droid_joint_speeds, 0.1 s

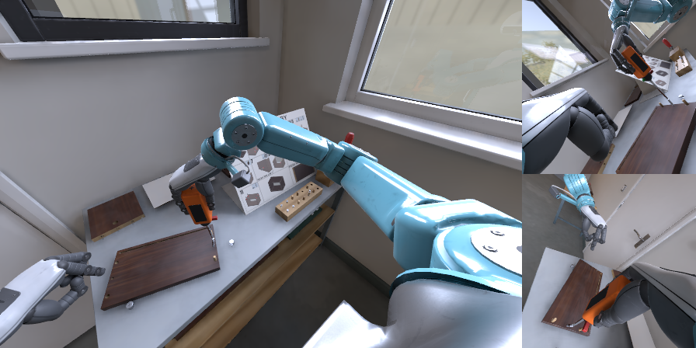R joints 78 39 -53 120 75 -79 13, 466 -80 990, 4 3 -100, 51 86 4, 37, tips 11 17 127, 21 69 129, 3 70 131. L joints 75 72 -84 136 13 -22 62, 466 131 938, 40 -40 -82, -58 58 -57, 0, tips 21 -44 80, 17 -48 125, 6 -43 74. Torso joints 236. Base. Head -35 39. Camera 167 -49 1301, 63 -45 -63, -58 -82 0

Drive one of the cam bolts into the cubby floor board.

[0.02, -0.01, 0.01, 0.01, 0.01, -0.02, 0.02, 0.77, 0.000, 0.000, 0.000, 0.000, 0.000, 0.000, 0.000, 0.000, 0.000, 0.00, 0.00, 0.00, 0.00, 0.00, 0.00, 0.00, 1.00, 0.000, 0.000, 0.000, 0.000, 0.000, 0.000, 0.000, 0.000, 0.000, 0.000, 0.000, 0.000, 0.00, 0.00, 0.00]
